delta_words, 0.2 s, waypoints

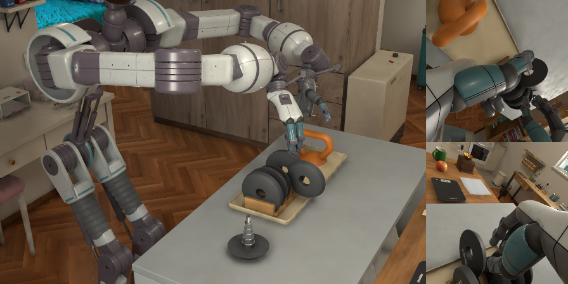R 218 813 1595, 6 99 -8, 16 -9 -98, 21, tips 22 36 153, 34 77 154, 9 78 154. L 236 775 1745, -53 0 -85, 1 -100 0, 0, tips 123 -79 91, 29 -60 150, 7 -61 148. Base. Camera 1004, -1 45 89, 100 3 0

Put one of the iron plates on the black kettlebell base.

R right 9 up 2 near 6 tipaway 1 cw 9 open 1t500501501i500501500m500501500 L right 0 open 1t500500500i500500500m500500500
